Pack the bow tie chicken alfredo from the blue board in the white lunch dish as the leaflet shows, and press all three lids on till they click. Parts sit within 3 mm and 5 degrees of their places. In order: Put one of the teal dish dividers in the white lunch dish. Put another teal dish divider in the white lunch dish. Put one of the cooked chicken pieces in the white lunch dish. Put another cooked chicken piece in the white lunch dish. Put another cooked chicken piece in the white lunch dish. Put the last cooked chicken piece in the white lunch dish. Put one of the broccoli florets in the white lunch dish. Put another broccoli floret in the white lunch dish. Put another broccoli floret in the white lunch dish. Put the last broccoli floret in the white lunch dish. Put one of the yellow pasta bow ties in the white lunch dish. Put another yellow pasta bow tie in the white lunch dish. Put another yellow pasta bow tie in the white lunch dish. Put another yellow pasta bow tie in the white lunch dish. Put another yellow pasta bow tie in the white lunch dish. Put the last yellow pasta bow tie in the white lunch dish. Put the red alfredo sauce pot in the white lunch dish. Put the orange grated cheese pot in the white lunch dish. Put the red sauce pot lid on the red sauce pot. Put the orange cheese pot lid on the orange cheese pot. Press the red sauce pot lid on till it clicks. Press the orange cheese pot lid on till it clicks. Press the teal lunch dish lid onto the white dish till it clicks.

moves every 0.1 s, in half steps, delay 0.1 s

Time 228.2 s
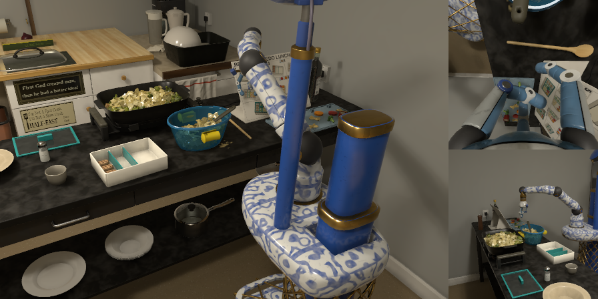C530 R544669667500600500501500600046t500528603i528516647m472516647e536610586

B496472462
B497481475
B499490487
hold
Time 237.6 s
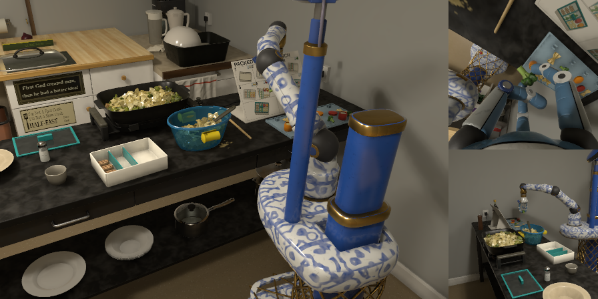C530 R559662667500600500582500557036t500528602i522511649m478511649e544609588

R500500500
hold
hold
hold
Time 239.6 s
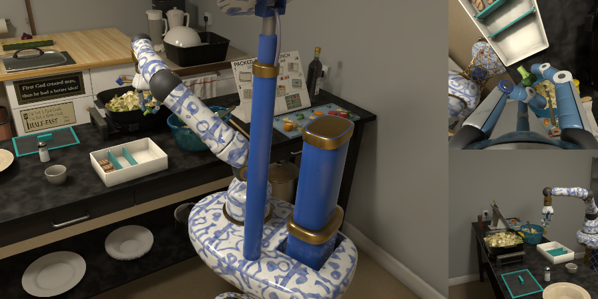C530 R427662596501600500536500593036t500528602i522511649m478511649e458610521

hold
hold
hold
hold
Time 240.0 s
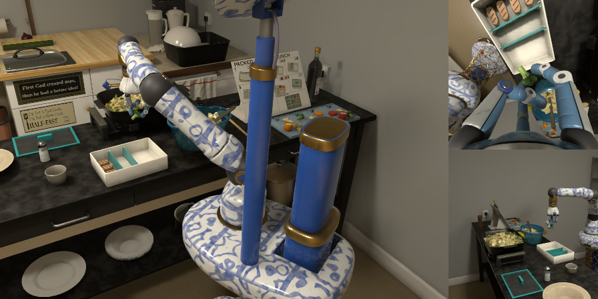C530 R423661591500600500534500594036t500528602i522511649m478511649e456609518

hold
hold
R487524497501506498500
R471552494505512497500
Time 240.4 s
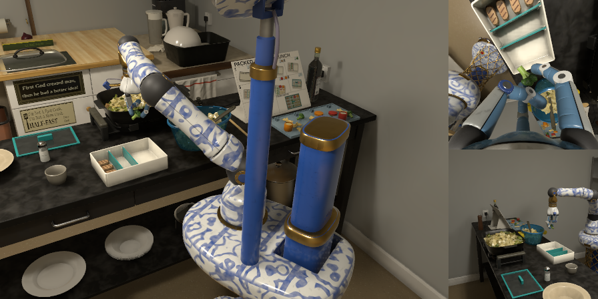C530 R423662591500600500534500594036t500528602i522511649m478511649e456610518

R458570491508518494500
R455576491509524492500
R452580491511526493500
R452580491511526493500e462560486
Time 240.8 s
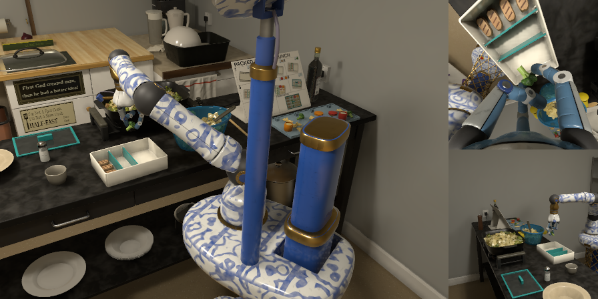C530 R414677590505600505548493588036t500528602i522511649m478511649e449619515

R455578491509524492500
R458572494509522492500
R468556494507516495500
R478538495504508498500
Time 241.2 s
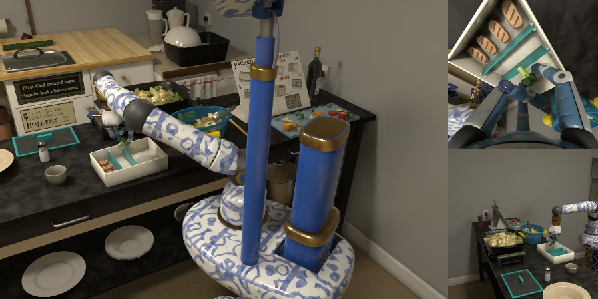C530 R405693588513599510561485577036t500528602i522511649m478511649e443632515

R488518498
R496506499500502500500
R500500500
hold
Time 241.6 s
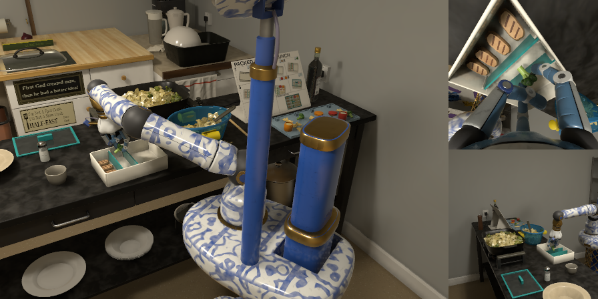C530 R403697587514599510563484576036t500528602i522511649m478511649e442634515

hold
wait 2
R498498499
hold
hold
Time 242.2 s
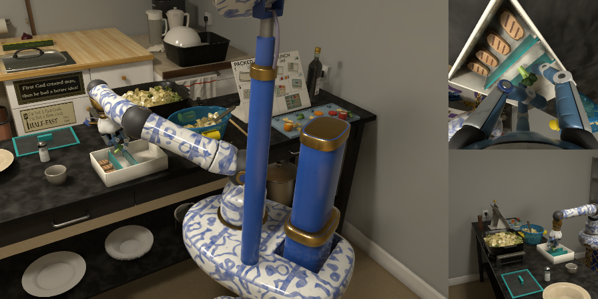C530 R403697587513599510564484575036t500528602i522511649m478511649e442633515

R500500500
hold
R500506500
R500530500
R498556499
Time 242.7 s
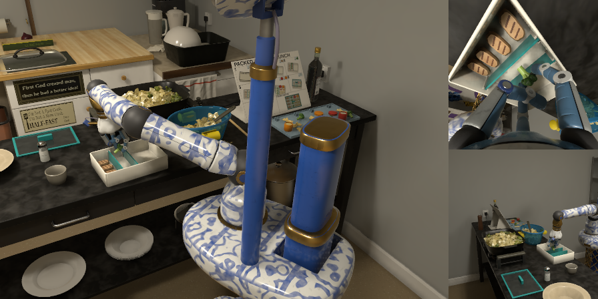C530 R402698587513599510564484576036t500528602i522511649m478511649e442634515

R498558499
R500542500
R500528500e494518495
R501522498
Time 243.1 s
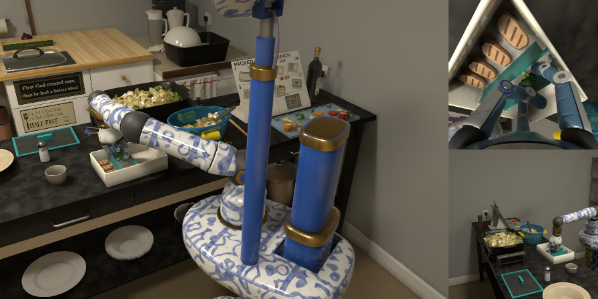C530 R402708587513599510564484575036t500528602i522511649m478511649e440639515

hold
R500502500
hold
hold
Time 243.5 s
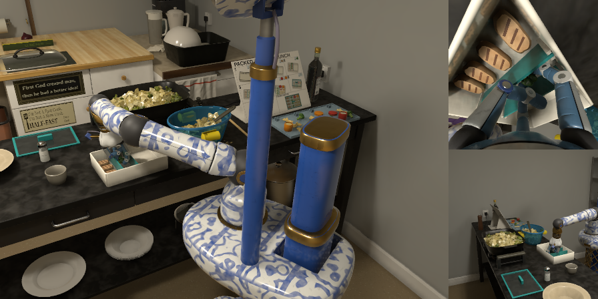C530 R402711587513599510564484575036t500528602i522511649m478511649e440640514

hold
hold
Ri504502500m496502500
hold
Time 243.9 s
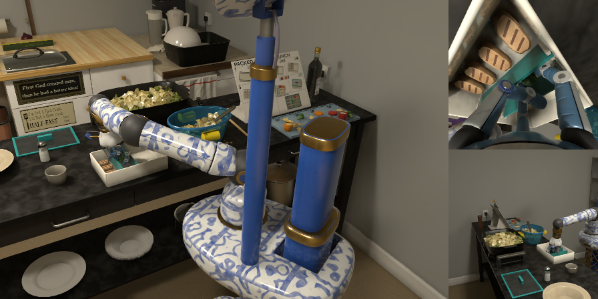C530 R402711587513599510564484575037t500528602i522512649m478511649e440640514

Rt500500501i503502499m497502499
Ri502502500m498502500
Ri501501500m499501500
Ri501501499m499501499
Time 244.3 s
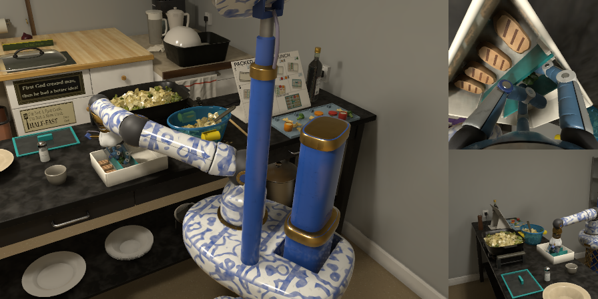C530 R402711587513599510564484576042t500528603i526514648m474514648e440640514

Rt500500499m499501499
hold
Ri501502499m500501499
Rt500500501
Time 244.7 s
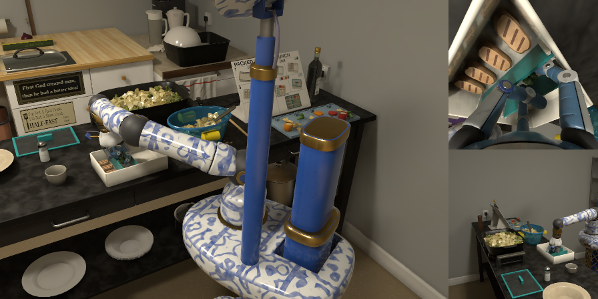C530 R402711587513599510564484576042t500528602i525514647m474514647e440640514

Rt500500501i502503499
Ri503503500
R500496500i504503501
R500468500i505502502
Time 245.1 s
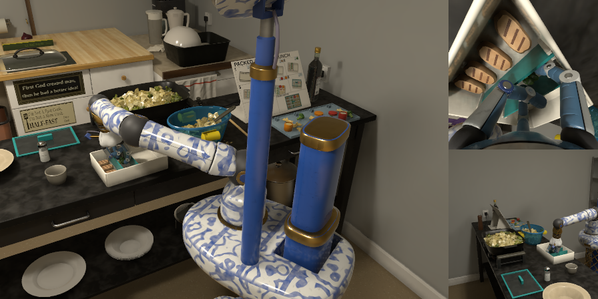C530 R402710587513599510563484575043t500528603i526516646m474515647e440640514

R500438497498504499500i505500502
R501426483486518501500i501498501
R503432469472536502500i498498499
R506452458464548506500i496499499
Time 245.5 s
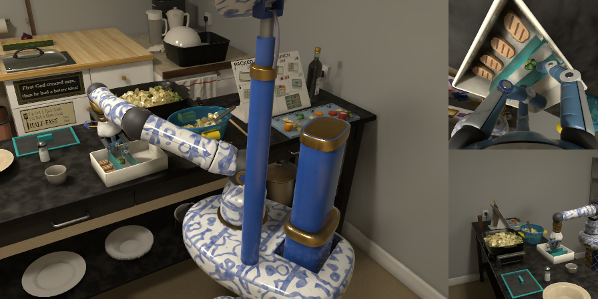C530 R402697583513599499573491568045t500529603i529516648m474515647e443633518

R507470448458554509500
R508480444459556515500e512474510
R507484446462554517500
R506488450470542514500
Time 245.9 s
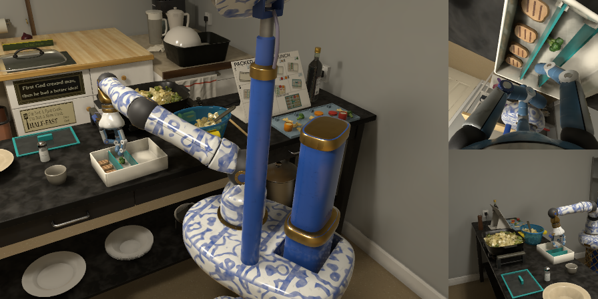C530 R403691571497595470593514534043t500528603i526516647m474515647e446627520

R505492463479528509500
R504496480488514505500
hold
hold
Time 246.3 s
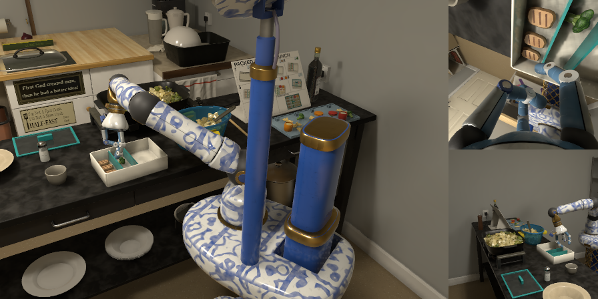C530 R404690566488591461596521520043t500528603i526516647m474515647e447623518

hold
hold
Ri515508501m486508501
Ri519511502m481511502
Ri519511502m481511502
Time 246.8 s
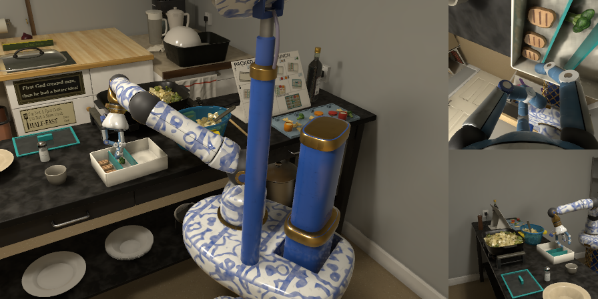C530 R404690566489591461596521520053t500529603i533519648m468518647e447623518

Ri518510500m481511500
Ri515508499m481511498
Ri512507499m481511496
Ri509505499m481511495
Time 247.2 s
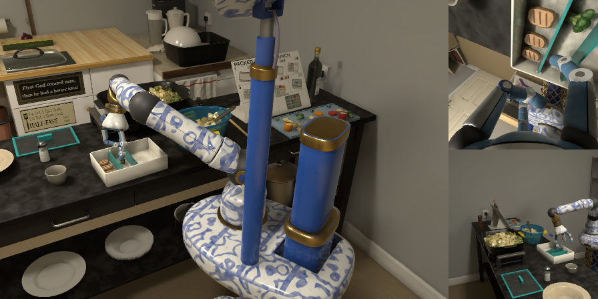C530 R404690566489591461596521520088t500528603i554531649m444532648e447623518

Ri507504500m481511493
Ri506504500m485509494
Rt500499497i506504499m488507494
Ri507504499m491505496
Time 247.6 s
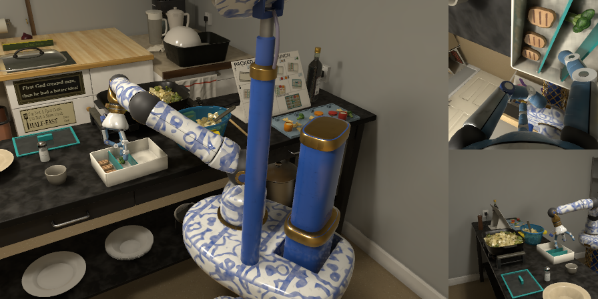C530 R404690566489591461596521520111t500528603i564537648m423544641e447623518

Rt500499497i507504498m493504497
Rm494503497
Rm494504496
Rm495503496
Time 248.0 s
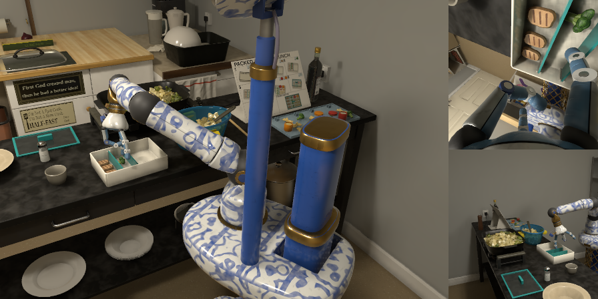C530 R404690566489591461596521520124t500527599i571541646m413550636e447623518

Rt500500501
Rm498501499
R498500499t500501502
R497518500501502498500t500501503
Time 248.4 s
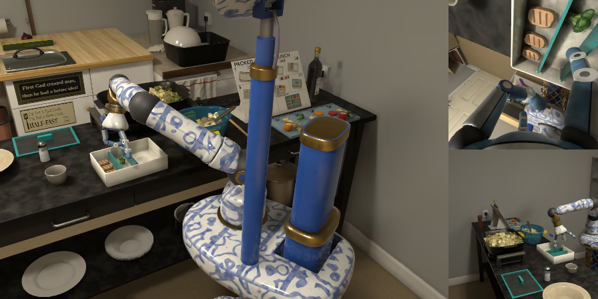C530 R404690566489591461596521520127t500528600i571541646m409552633e447623518

R496538502
R497552500
R500554500
R500544500
